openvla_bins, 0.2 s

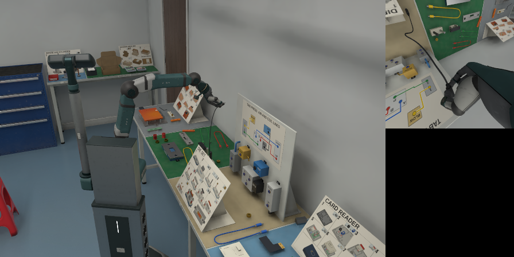R 173 -131 1922, 87 49 -8, -5 23 97, 3, tips 19 33 106, 18 58 108, 6 46 62. Base. Camera 2063, 0 -90 -44

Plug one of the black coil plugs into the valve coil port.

128 128 128 128 128 128 0 128 128 128 128 128 128 128 128 128 128 128 128
